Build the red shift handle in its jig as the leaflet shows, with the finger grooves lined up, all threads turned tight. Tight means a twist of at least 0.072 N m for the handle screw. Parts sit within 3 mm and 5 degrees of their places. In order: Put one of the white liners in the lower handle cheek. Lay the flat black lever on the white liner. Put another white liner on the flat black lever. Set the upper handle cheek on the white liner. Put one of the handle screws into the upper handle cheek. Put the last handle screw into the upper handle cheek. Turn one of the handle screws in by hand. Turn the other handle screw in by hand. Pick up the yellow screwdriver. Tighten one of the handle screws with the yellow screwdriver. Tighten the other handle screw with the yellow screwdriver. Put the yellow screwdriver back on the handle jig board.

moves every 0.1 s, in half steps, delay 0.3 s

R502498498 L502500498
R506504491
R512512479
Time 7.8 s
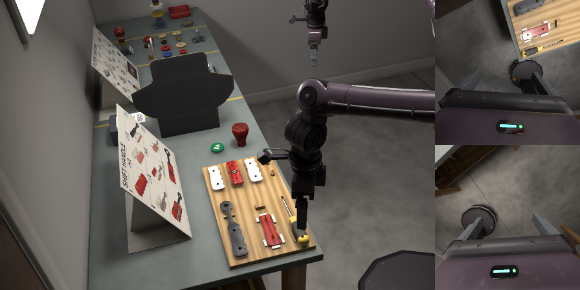C538 R577700619500600500522500598110e645605594 L534687414500600500522500598110e596600375

R521524461498498502500 L504498499
R531536441496496503500
R539544429496496501500
R540548423496496501500
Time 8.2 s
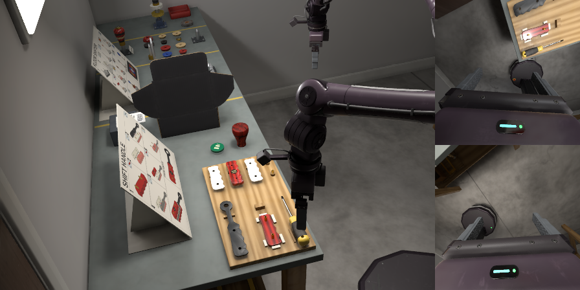C538 R579703615500600499521501598110e648606596 L534687414500600500522500598110e596600375

R540552421494494503500
R540552421494494503500
R542552421494496501500
R540552421494496501500
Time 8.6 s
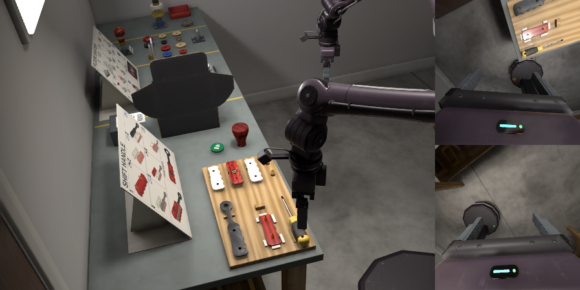C538 R587714598498600496518504598110e657612600 L534687414500600500522500598110e596600375

R542552421496496501500
R542550421496494501500
R542550423494494501500
R540552423494496501500
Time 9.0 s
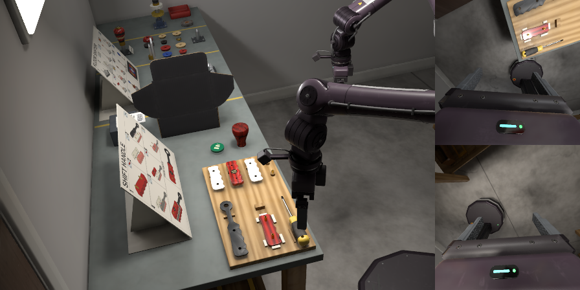C538 R596726581498600493514508599110e660619603 L534687414500600500522500598110e596600375

R540552421494496503500
R540550421494494503500
R542550423496494501500
R542552421496496501500e429516490
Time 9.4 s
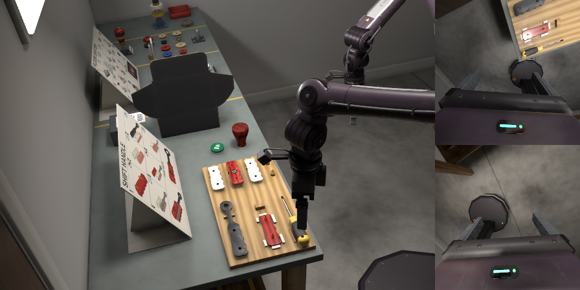C538 R603737566497599489511511599110e657622603 L534687414500600500522500598110e596600375

R535546430494496501500e421508481
R528536444e433508482
R523530453496498503500e430504473
R523526459496496503500e400478446
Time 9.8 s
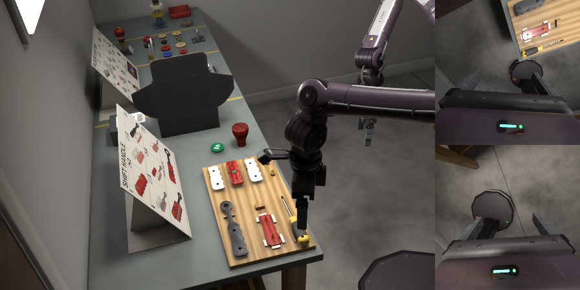C538 R613750547497599485507515599110e641626601 L534687414500600500522500598110e596600375

R518518468e377460414
R512510479e405468421
Re457484459
hold
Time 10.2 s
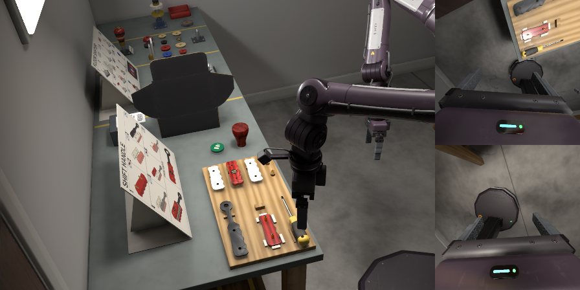C538 R617756537496599484505517599110e620623589 L534687414500600500522500598110e596600375

R505500503498500500500
R505500503
hold
hold
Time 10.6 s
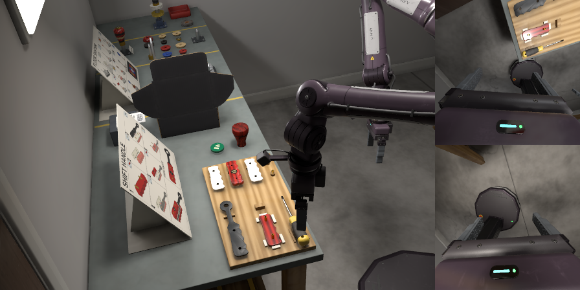C538 R618756536496598483505517598110e614621584 L534687414500600500522500598110e596600375

R500498500
R502490500e497490496 L502490500e497492505
R502476500e495476497 L502474500e497476505
R502462502e498462498 L504460501e497462505
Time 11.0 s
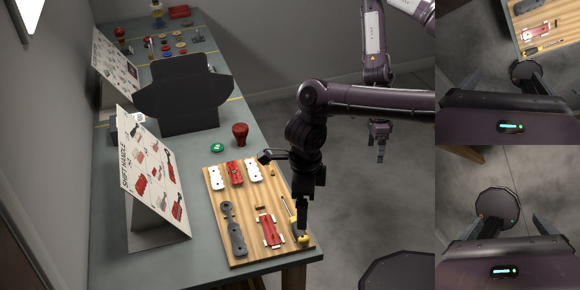C538 R618756536496598483505517598110e615621584 L534687414500600500522500598110e596600375

R502452502e502452500 L504450501e497456505
R502450500e504452499 L504448499e497456505
R502454500e502456500 L502452500e497458505
R502462502e498462498 L502462500e495460505
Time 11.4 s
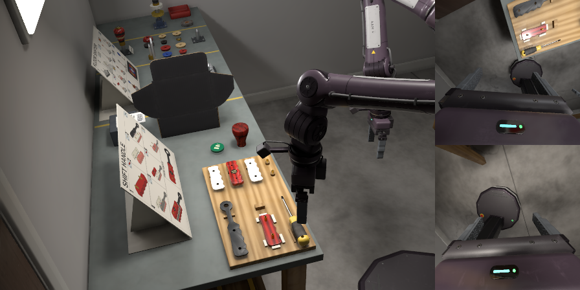C538 R618748536496598483505517598110e615613584 L534679414500600500522500598110e597592375

R502462502e498462498 L502462502e495460505
R502460500e498460498 L502460502e495460505
R502462500e498464498 L504462499e494462503
R502474502e491474498 L504474499e492466502
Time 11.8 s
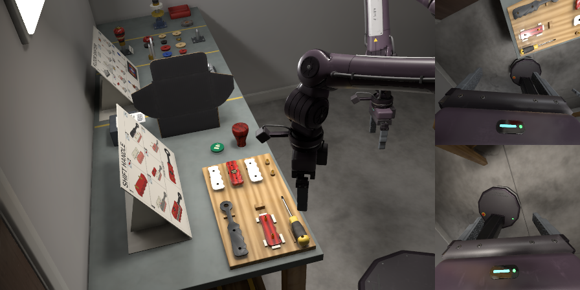C538 R618740536496598483505517598110e615605584 L534671414500600500522500598110e597585376

Re491490496
L502498500
hold
hold
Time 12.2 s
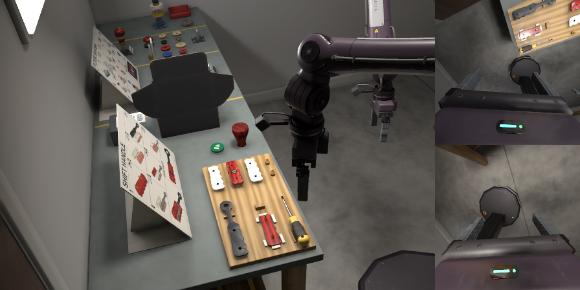C538 R618733536496598483505517598110e614598584 L534664414500600500522500598110e596576375

hold
B501499501
B505495504
B511488509
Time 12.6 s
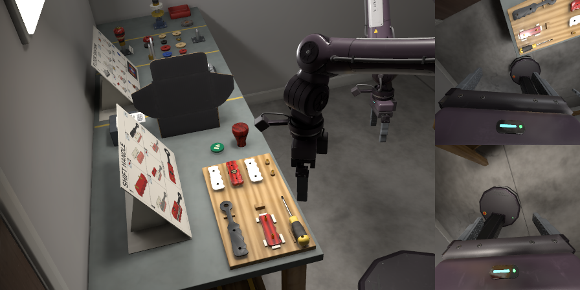C538 R618733536496598483505517598110e614598584 L534664414500600500522500598110e596577375

B519479515
B527472520
B534465525
B538460529
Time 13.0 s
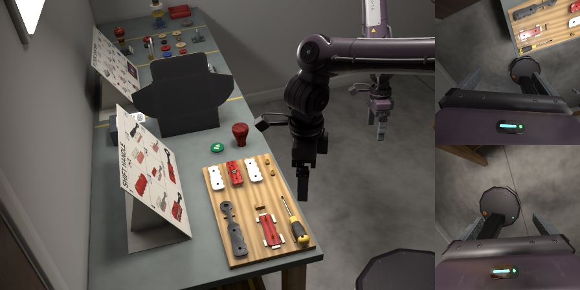C538 R615733539496599483503517599110e611598586 L533664414500600500520500598110e596577377

B542457532
B544455534
B545454535
B544455534
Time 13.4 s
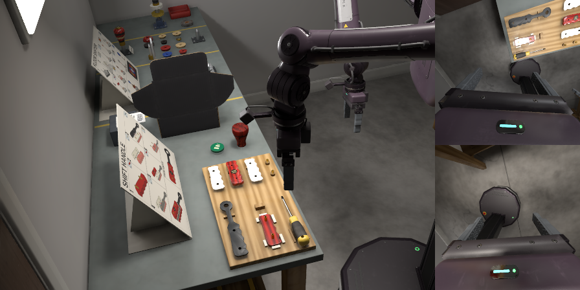C538 R597733554498598483495517598110e592598599 L526664424501600500512500599110e592577390

B542457532
B539460530
B535464527
B529470522
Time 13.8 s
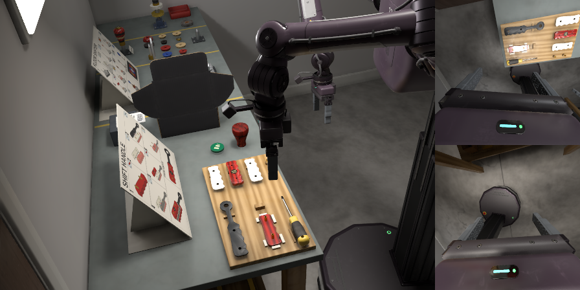C538 R570733572500598482483517597110e557598617 L515664434500600500500500600110e585577410

B522477517
B514485511
B506493506
hold
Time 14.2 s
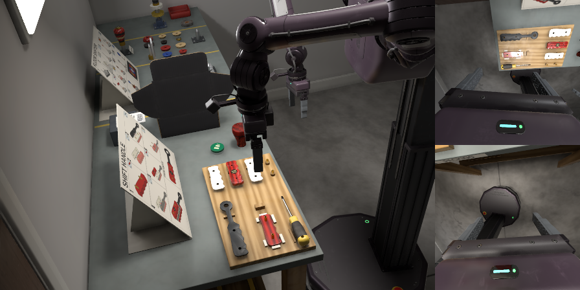C538 R553733581502598482476518596110e536598625 L508664440501600500493500600110e579577420

hold
hold
hold
hold
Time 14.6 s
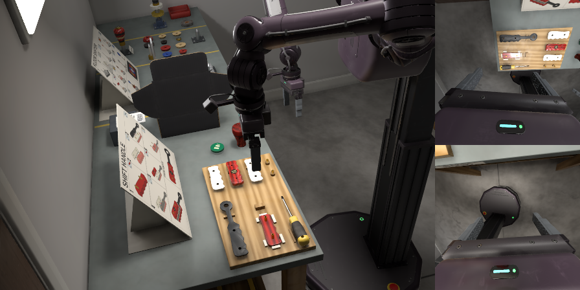C538 R552733581502598482475517595110e534598626 L508664440500600500492500600110e579577421

hold
hold
hold
hold
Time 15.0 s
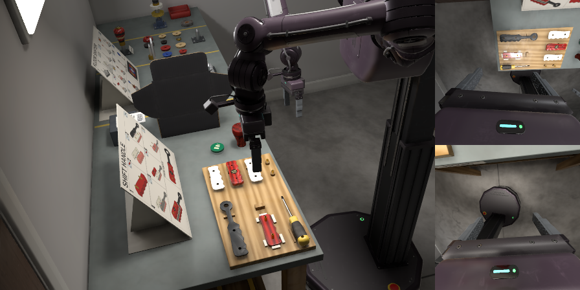C538 R551733581502598483475517595110e534598625 L507664440501600500492500600110e578577421

hold
hold
L501498496
L504498487500500502500
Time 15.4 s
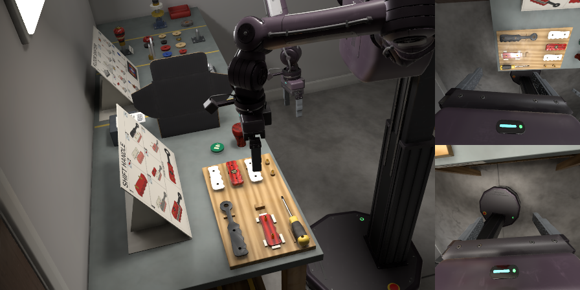C538 R551733581502598483475517595110e534598626 L508664439500600500492500600110e579577421

L508496478501500504500
L511496471501500504500e517498493
L513496463501500506500e521498494
L514498458501500506500e526504489
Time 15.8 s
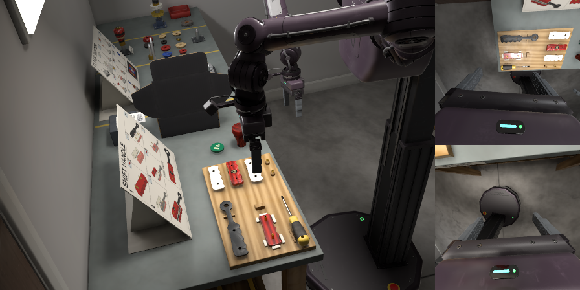C538 R551733582502598483475517595110e534598626 L508664437499600500492500600110e581577420

L517500454503500506500e530508486
L521502451503502507500e535510483
L523506451504502509500e539514480
L525512452506504509500e539518480
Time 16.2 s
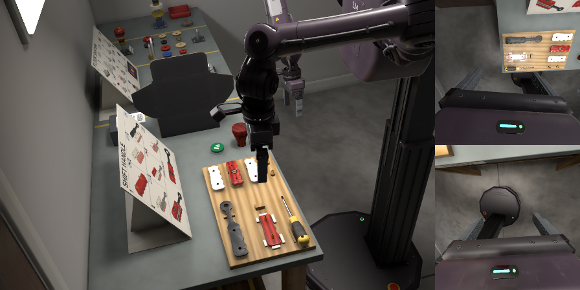C538 R551733581502598483475517595110e534597626 L511664427495600502492497600110e588578417

L530520455506506509500e541524480
L529526462506506509500e541530480
L528532468508508509500e539536480
L528540478510510510500e537542481
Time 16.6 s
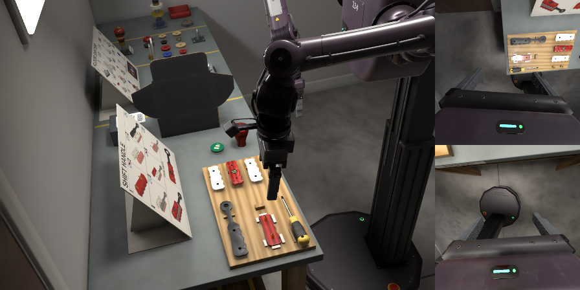C538 R551733581502598483475517595110e534598626 L516667416488599507496492600110e598583412

L526548489510510510500e535548481
L524554499510512508500e527556481
L520558510509514506500e519560482
L516562521509516506500e511560486
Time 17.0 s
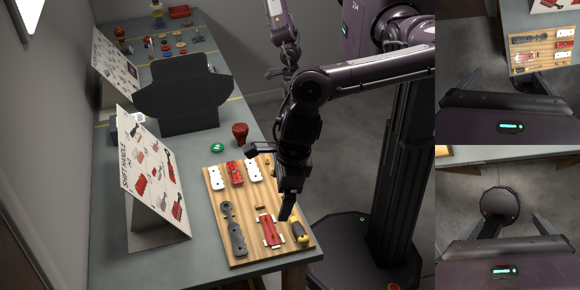C538 R551733581502598483475517595110e534597626 L521675411482597515502486599110e606590408

L515566534509520504500e506564487
L511566545507522503500e494566489
L507564556505524503500e488568490
L502560563505526503500e478566492
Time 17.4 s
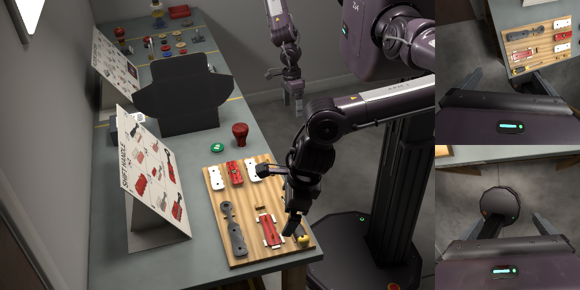C538 R551733581502598483475517595110e534598626 L524689413480595525515478596110e611602404

L495554570503530504500
L494552575500534502500
L492544575500536502500e453548501
L490536573499538504500e448532504
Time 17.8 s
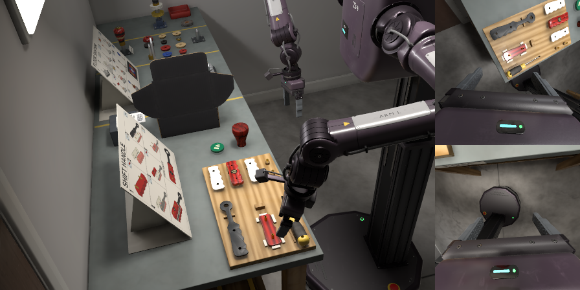C538 R551733581502598483475517595110e534598626 L524705428484593533537475589110e607618403

L486530574495542505500e440526508
L491526567491542504500e439520510
L493520556489540506500e443512511
Re503502506 L491516549489540506500e444506515
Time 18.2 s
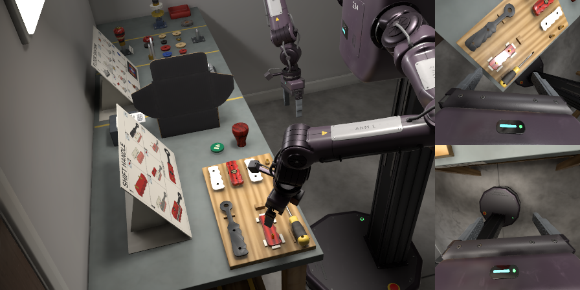C538 R551733581502598483475517595110e533597625 L521714444492593535562477575110e597627404

L492512540487540505500e440502516
L492508530485538505500e446492515
L494504520485534505500e448488516
L492502512484532503500e456482515
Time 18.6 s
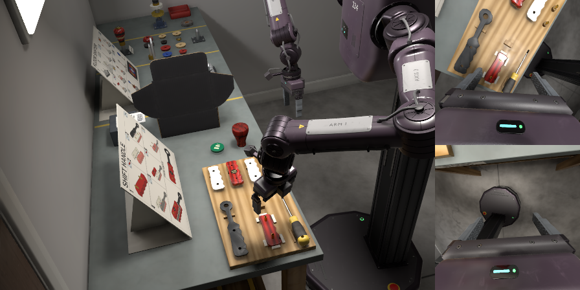C538 R551733581502598483475517595110e534597626 L519718455498596528584486553110e585628406

L493500505482530503500e454480517
L492498500482528503500e462484516
L493496497484524503500e466482515
L495496493486520503500e470482514
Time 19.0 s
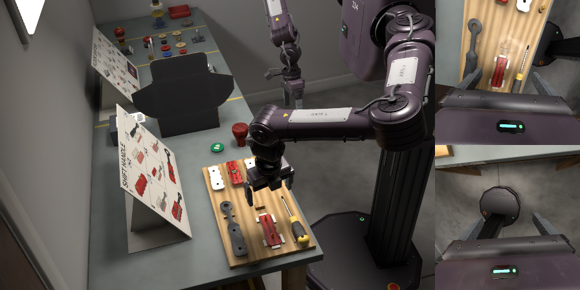C538 R551733581502598483475517595110e534598626 L517719457501599516595494531110e575624409

L494494491488518502500e478480510
L496494491490514502500e480484510
L497494493490510502500e483490509
L497496496492508502500e483492509
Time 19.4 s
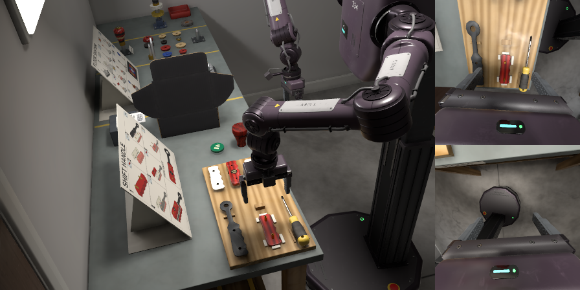C538 R551733581502598483475517595110e534597625 L515718456501600506599498517110e570621411

L502498498
L502496500500502500500
L502498500
hold
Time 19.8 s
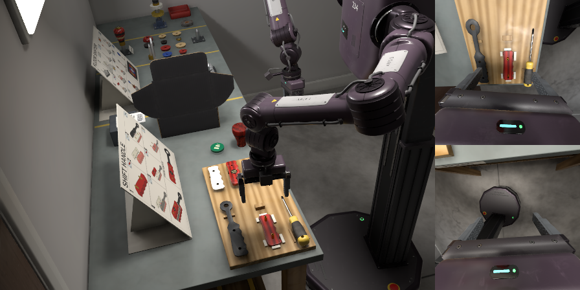C538 R551733581502598483475517595110e534597626 L514717454500600500600500509110e567618413

hold
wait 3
L505498503
hold
hold
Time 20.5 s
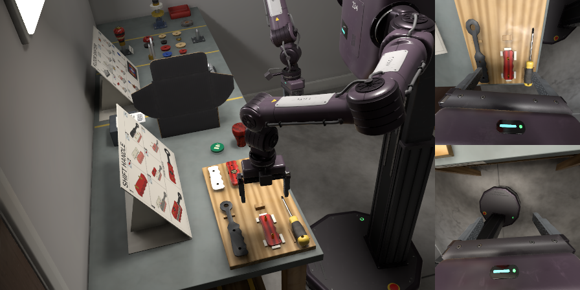C538 R551733581502598483475517595110e534597626 L514717454500600500600500509110e568618413

L501502516500500500460
L499506535500500500460
L495514560498500500460
L494520583e441508542
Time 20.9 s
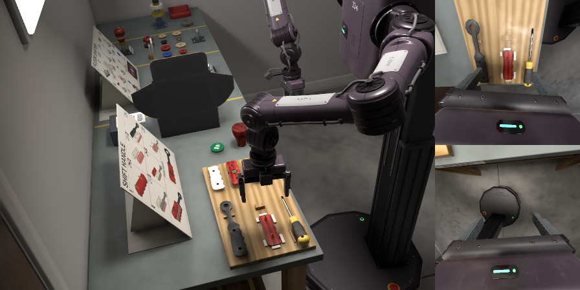C538 R551733581502598483475517595110e534597626 L514717455500600500600500509110e568618413

L492524595500500502460e437510551
L493524599
L495524599
L493524599
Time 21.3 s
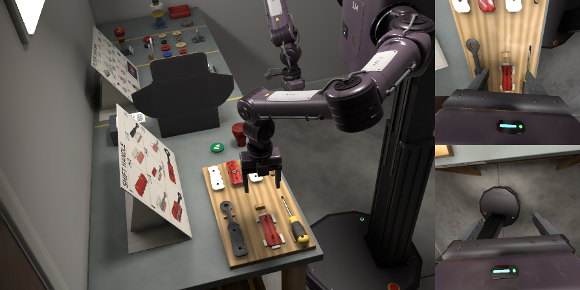C538 R551733581502598483475517595110e534598626 L513721469500600500600500509073e559620419

L493526599500498500500
L493526597
L492528593e459524581
L494530583
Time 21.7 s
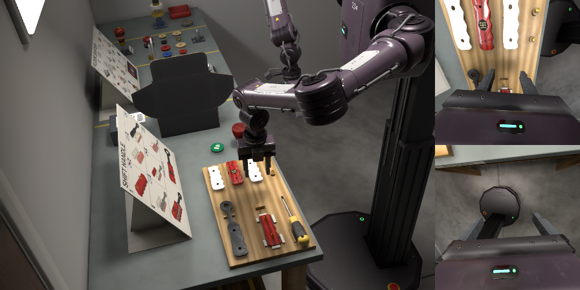C538 R551733582502598483475517595110e534597626 L511727492500600500600500509054e546625432

L497530556
L499526527
L501514506
hold
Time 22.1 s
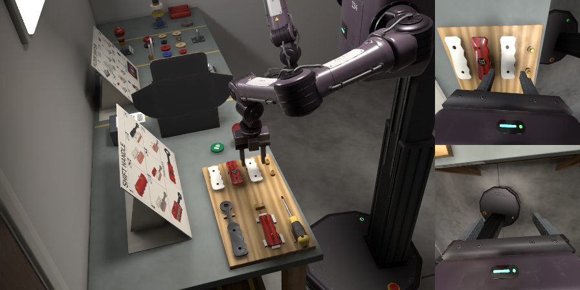C538 R551733582502598482475517595110e534597626 L509735512500600499600500510054e536632452

L504500497
hold
hold
hold
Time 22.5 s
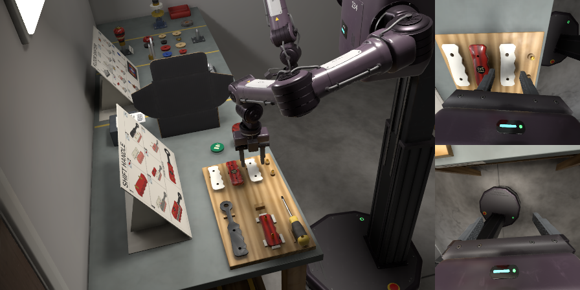C538 R551733582502598482475517595110e534597626 L508737513500600500600500510054e536633454

hold
hold
L503498495
hold
L502498498
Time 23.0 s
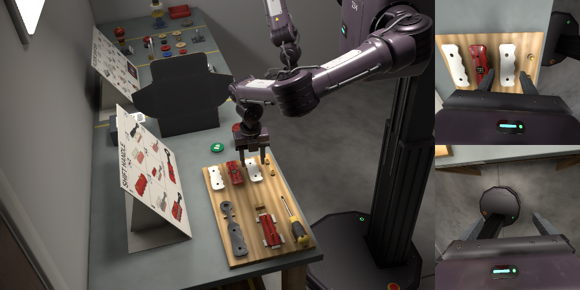C538 R551733582502598482475517595110e534597626 L509737513500600500600500510054e536633454

hold
hold
L502514500
L502530500
L502534500
